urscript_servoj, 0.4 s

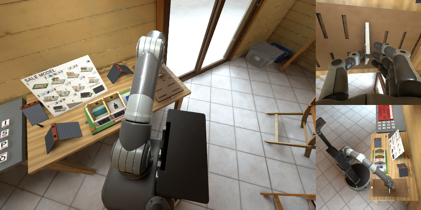R joints 91 58 6 61 -19 66 -55, 104 -734 77, 8 -8 -99, 64 -76 11, 23, tips 0 -25 176, 30 22 178, 0 21 178, -30 22 178. Torso joints 769. Base. Head -80 57. Camera -48 86 812, 9 -54 -84, -99 -17 0
servoj([1.5953, 1.0181, 0.1108, 1.0687, -0.3371, 1.1436, -0.9678])
rq_move(216)
set_thumb([0.000, -0.025, 0.176])
set_index([0.030, 0.022, 0.178])
set_middle([0.000, 0.021, 0.178])
set_ring([-0.030, 0.022, 0.178])
set_torso([0.769])
set_base([0.000, 0.000, 0.0000])
set_head([-1.4015, 0.9875])

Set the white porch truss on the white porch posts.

servoj([1.5954, 1.0407, 0.1104, 1.0732, -0.3273, 1.1078, -0.9581])
rq_move(237)
set_thumb([0.000, -0.019, 0.176])
set_index([0.030, 0.015, 0.178])
set_middle([0.000, 0.014, 0.178])
set_ring([-0.030, 0.014, 0.178])
set_base([0.000, 0.000, 0.0001])
